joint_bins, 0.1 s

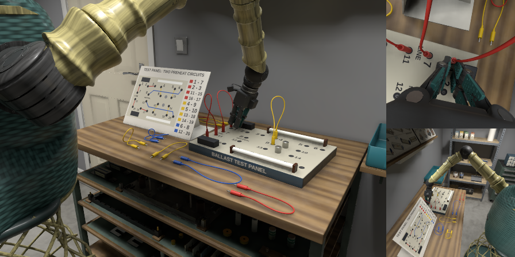R joints 127 11 14 90 7 -39 82, 825 -121 69, 0 38 -93, 100 2 0, 11. Torso joints 638. Base. Camera -119 -817 441, 67 67 -33, 70 -71 -2

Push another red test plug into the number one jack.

127 128 128 127 128 128 128 1 128 128 128 128
